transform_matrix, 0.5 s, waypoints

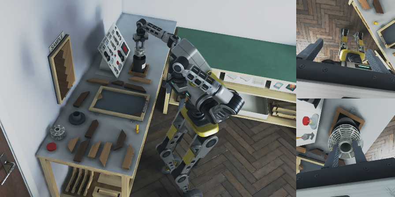R 69 -732 226, 1 0 -100, -100 0 -1, 35. L 300 163 536, 0 0 -100, 0 -100 0, 110. Base. Camera 920 1019 1506, -35 -64 -68, -90 43 6
right matrix: 0.001 -1.000 0.006 0.069 -1.000 -0.001 0.000 -0.732 0.000 -0.006 -1.000 0.226; gripper: 0.035
left matrix: 1.000 0.001 0.000 0.300 0.001 -1.000 -0.002 0.163 0.000 0.002 -1.000 0.536; gripper: 0.110
base: 0.000 0.000 0.000

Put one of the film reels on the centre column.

right matrix: 0.000 -1.000 0.005 0.068 -1.000 0.000 -0.001 -0.732 0.001 -0.005 -1.000 0.202; gripper: 0.027
left matrix: 1.000 0.001 0.000 0.300 0.001 -1.000 -0.002 0.163 0.000 0.002 -1.000 0.535
